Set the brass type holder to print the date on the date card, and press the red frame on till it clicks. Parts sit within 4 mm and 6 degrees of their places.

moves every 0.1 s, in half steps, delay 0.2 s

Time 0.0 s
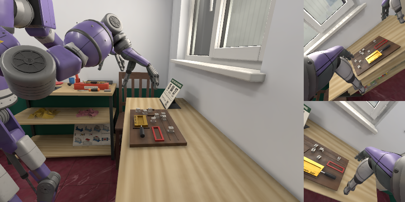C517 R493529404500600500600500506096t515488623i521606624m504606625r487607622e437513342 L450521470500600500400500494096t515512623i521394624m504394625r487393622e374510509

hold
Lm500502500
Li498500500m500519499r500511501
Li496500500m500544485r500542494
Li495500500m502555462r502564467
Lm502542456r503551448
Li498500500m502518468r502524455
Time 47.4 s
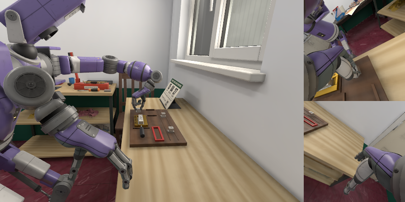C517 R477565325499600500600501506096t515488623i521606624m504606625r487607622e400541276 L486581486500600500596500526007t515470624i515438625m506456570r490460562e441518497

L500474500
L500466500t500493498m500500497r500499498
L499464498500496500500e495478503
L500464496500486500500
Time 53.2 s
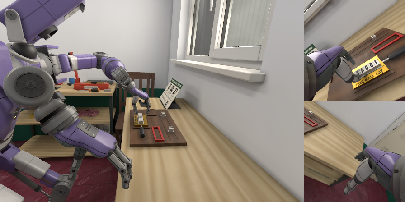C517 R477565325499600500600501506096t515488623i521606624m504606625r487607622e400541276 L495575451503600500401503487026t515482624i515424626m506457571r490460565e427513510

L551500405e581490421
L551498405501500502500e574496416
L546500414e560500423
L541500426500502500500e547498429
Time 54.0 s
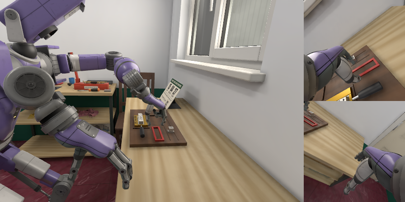C517 R477565325499600500600501506096t515488623i521606624m504606625r487607622e400541276 L512576419500600500401500488027t515483624i515424626m506457574r490460566e452512481

hold
hold
L500514500
L502528499498502501500
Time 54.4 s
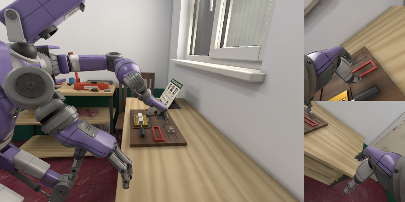C517 R477565325499600500600501506096t515488623i521606624m504606625r487607622e400541276 L512576417500600500401500488027t515483624i515424626m506457574r490460566e452512480

L502534499
L503532501
L500526500
L500518500
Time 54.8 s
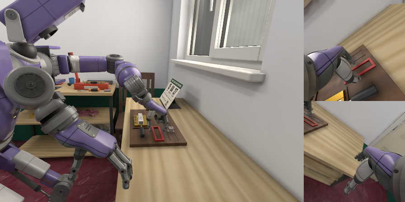C517 R477565325499600500600501506096t515488623i521606624m504606625r487607622e400541276 L513582417500600500401500489027t515483624i515424626m506457574r490460566e453516480

L500508500
hold
hold
L500506500501500502500t500497500i500502500
Lt500495500i500505500
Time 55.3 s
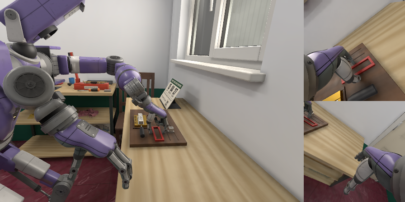C517 R477565325499600500600501506096t515488623i521606624m504606625r487607622e400541276 L513584417501600500401501488027t515483624i515424625m506457574r490460566e453517480

hold
Lt500495500i500505500
Lt500496500i500505500
Lt500496500i500506500
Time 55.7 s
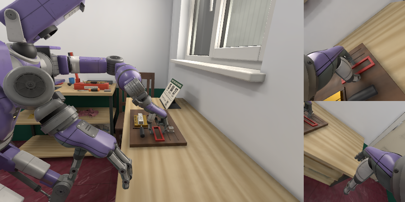C517 R477565325499600500600501506096t515488623i521606624m504606625r487607622e400541276 L513584417501600500401501488022t515479624i515426626m506457574r490460566e453517480

Lt500498499i500504499
Lt500494499i501509498m500500498r500500498
L496504502t500493499i501510498m500500497r500500497
L496494500t500492499m500500497
L498482501m500500497r500500497
L500466500m500500497r500500497e500478500
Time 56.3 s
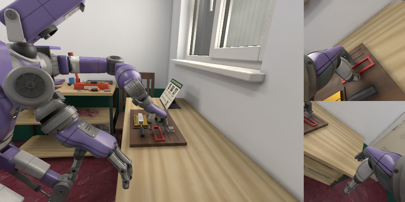C517 R477565325499600500600501506096t515488623i521606624m504606625r487607622e400541276 L513584417500600500401500488020t515477624i515428625m506457572r490460564e453517480

L499458503t501491498m500500497e497470504
L493458513501500502500m500500497r500500497
L484462526500500504500
L472478546498500510500m500500497r500499497
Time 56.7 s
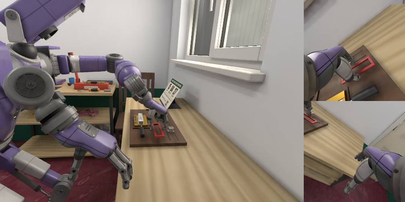C517 R477565325499600500600501506096t515488623i521606624m504606625r487607622e400541276 L513577418500600500401500488020t515478624i515428625m506457568r490460561e452512481

L462490562497500513500
L450500579497500517500e452490569
L446500588498500519500m500499498r500499499
L447500582499500516500
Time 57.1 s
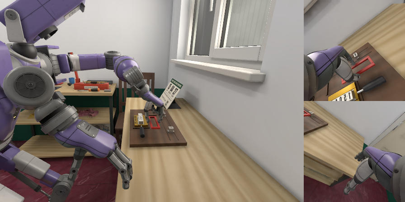C517 R477565325499600500600501506096t515488623i521606624m504606625r487607622e400541276 L506573428493600499401493488020t515477624i515428625m506457565r490459557e445510493

L454502573498500514500
L466506553499500512500m500499499r499499499
L478508536500500509500
L489508519
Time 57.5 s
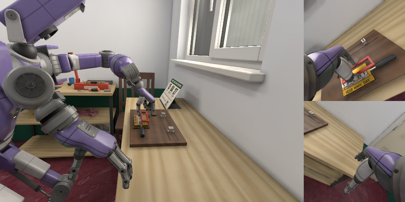C517 R477565325499600500600501506096t515488623i521606624m504606625r487607622e400541276 L495573445482598497402482489020t515477624i515428625m506456563r490458557e434511504

hold
hold
hold
L501502497499500503500
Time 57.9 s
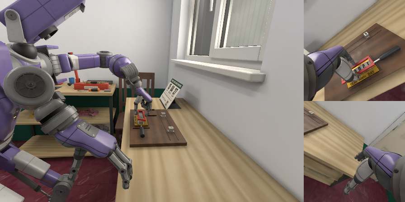C517 R477565325499600500600501506096t515488623i521606624m504606625r487607622e400541276 L493574448479598498403479489021t515477624i515428625m506455563r489457556e432511506

L501504497498500505500
L501506497
L497508499500502500500
L494508501501502493500
L494508501503500483500
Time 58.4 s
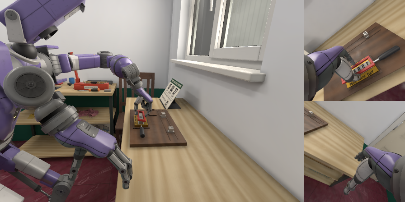C517 R477565325499600500600501506096t515488623i521606624m504606625r487607622e400541276 L493575447477597497403477489021t515477624i515428625m506455563r489457556e433512505

L496508500503500479500
L496510500504500476500e486506512
L496512500502500481500e488504511
L496512500500500487500
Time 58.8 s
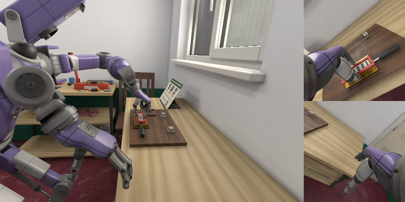C517 R477565325499600500600501506096t515488623i521606624m504606625r487607622e400541276 L492577448489599499401489489021t515477624i515428625m506455563r489457556e430513508

L498510501t500496499i501504499
Lt499500500i500501500
Lt500501500i500499500
Lt501501500i500498500
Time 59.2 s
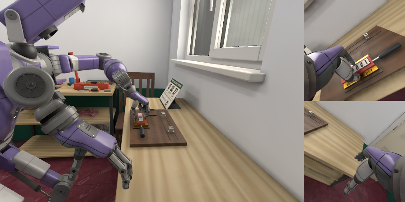C517 R477565325499600500600501506096t515488623i521606624m504606625r487607622e400541276 L492579448497600499401497489022t515478624i515428625m506455563r489457556e429514509

Lt501501500i500498500
hold
L500498500t500501500
L500492500m500501505r500502504
L500488500t500501500m500501506r501503506
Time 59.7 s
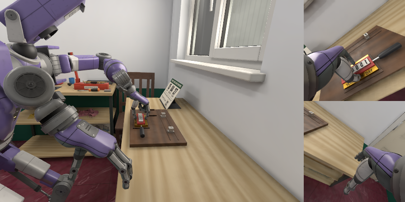C517 R477565325499600500600501506096t515488623i521606624m504606625r487607622e400541276 L492579448497600499401497489024t515480624i515425625m506455563r489457556e429514509

L500490500501500497500t499495500i500505500m500501511r501502510
L498492501502498495500t500495500
L499494503502498495500i500505500r500500504
Lt500496500i500505500
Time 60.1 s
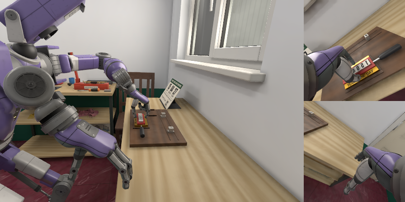C517 R477565325499600500600501506096t515488623i521606624m504606625r487607622e400541276 L492577448498600499401498489021t515478624i515427625m507456571r490460564e428514509

Li500505500
Lt500501500i500501500
Lt500496499i500505499m500500499r500500499
Lt500499500i500501500m499500500r500499500
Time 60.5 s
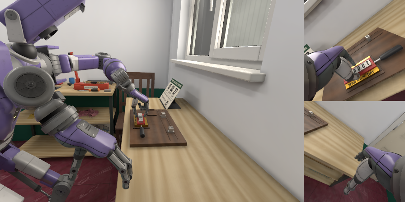C517 R477565325499600500600501506096t515488623i521606624m504606625r487607622e400541276 L492577448500600500401500488014t515474624i515433625m507456574r490460566e428514509

Lt500497500i500503500r500499500
L500504500t500494499i501506499m500500498r500500498
L500512500t500499500i500499500m500500501r500501500
L500518500i500498500m500500501
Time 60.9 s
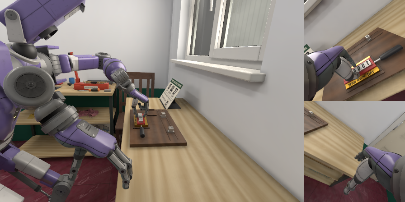C517 R477565325499600500600501506096t515488623i521606624m504606625r487607622e400541276 L492577448500600500401500488011t515472624i515435625m506456574r490459566e428514509

L500520500t500503501
L500524500i499496501
L500530500
L498534501i499495501
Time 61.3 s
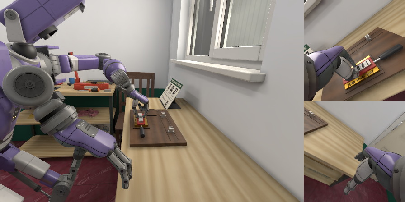C517 R477565325500600500600500506096t515488623i521606624m504606625r487607622e400541276 L492578448501600500401501488008t515470624i516437624m506456574r490460566e428515509

L498536501t501503502
Li499494502
Lt502502501i500496501
L497536504i500501500
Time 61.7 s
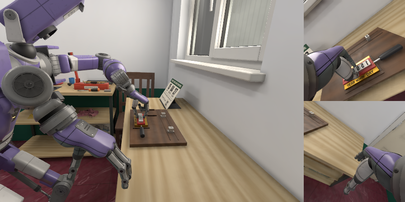C517 R476565325500600500600500506096t515488623i521606624m504606625r487607622e400541276 L492578448501600500401501488010t513471624i515435625m506456574r490460566e429515509

hold
Lt504502502
L503498501t503502501i500502499
L499488503t503498500i501506498m500500498r500499499
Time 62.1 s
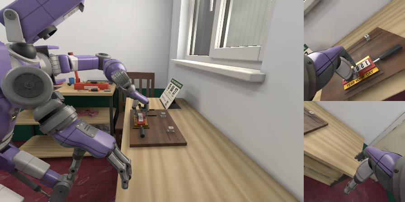C517 R476565325500600500600500506096t515488623i521606624m504606625r487607622e400541276 L492578448500600499401500489010t513471623i515434626m506456575r490460566e429515509

L499470503t501499499i500504499m500500499
L496446502t500505500i500495501r500499500
L494442501t499514501i499484502m500500501r500500501
L489460505t499516501i499483501
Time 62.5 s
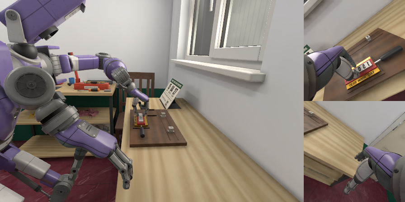C517 R477565325499600500600501506096t515488623i521606624m504606625r487607622e400541276 L492572448500600500401500488009t516471624i516437625m506456573r490459565e428513509

L479466513t500511500e479482513
L469458518e465482520
L458444523e454482525
L449436528e446484527
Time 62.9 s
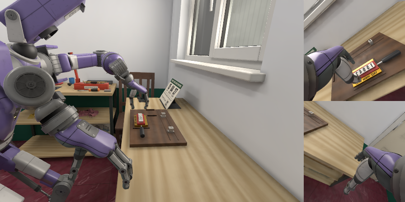C517 R477565325499600500600501506096t515488623i521606624m504606625r487607622e400541276 L488563450500600500401500488032t515486624i515420626m506456574r490459566e423509512

L449434528e446484525
L453440526e450488521
L463454521e461492515
L475466513
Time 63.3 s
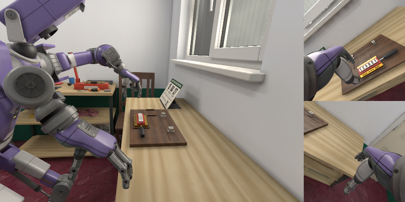C517 R477565325499600500600501506096t515488623i521606624m504606625r487607622e400541276 L477550456500600500401500488033t515487624i515420626m506456574r490459566e412506517

L484480508
L495492503
hold
hold
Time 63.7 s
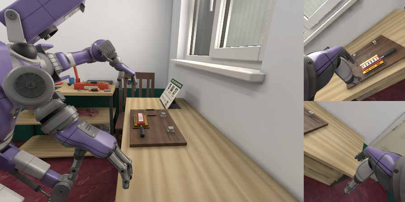C517 R477565325499600500600501506096t515488623i521606624m504606625r487607622e400541276 L474545458500600500401500488033t515487624i515420626m506456574r490459566e408505519

hold
hold
hold
hold
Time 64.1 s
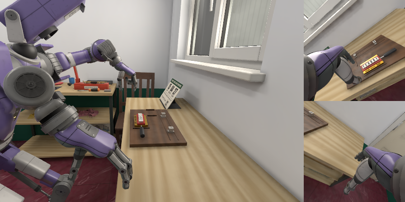C517 R477565325499600500600501506096t515488623i521606624m504606625r487607622e400541276 L474545458500600500401500488033t515487624i515420626m506456574r490459566e408505519

hold
hold
hold
hold
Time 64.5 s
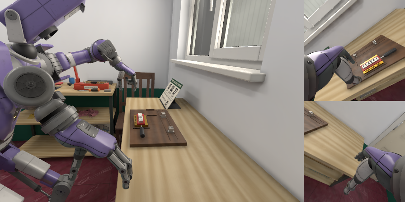C517 R477565325499600500600501506096t515488623i521606624m504606625r487607622e400541276 L474545458500600500401500488033t515487624i515420626m506456574r490459566e408505519

done
